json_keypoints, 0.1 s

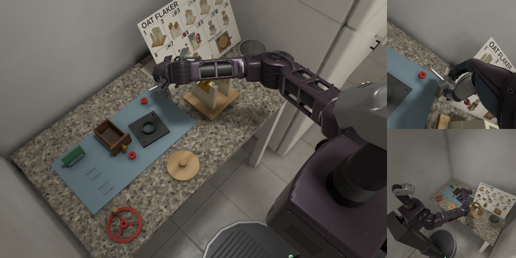R 663 -119 141, 11 -3 -99, 98 -18 12, 24, tips 13 21 104, 21 57 105, 6 57 105, -9 36 47, -18 35 43. Base. Camera 117 297 1001, 34 -36 -87, -72 -69 0
{"arm": {"points": [649.2, -114.8, 260.2, 641.4, -115.0, 138.5, 684.1, -122.8, 143.6], "thumb": [12.6, 20.8, 104.4], "index": [21.1, 56.8, 105.0], "middle": [6.2, 57.5, 105.0], "ring": [-8.8, 35.8, 47.0], "little": [-18.2, 34.8, 42.7]}, "base": [0.0, 0.0, 0.000]}

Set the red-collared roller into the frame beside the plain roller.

{"arm": {"points": [625.6, -133.9, 310.6, 631.8, -137.5, 189.9, 659.8, -141.6, 194.9], "thumb": [14.9, 47.0, 94.5], "index": [18.1, 43.5, 100.6], "middle": [5.1, 44.8, 99.6], "ring": [-8.6, 35.6, 47.2], "little": [-17.8, 34.8, 42.7]}}
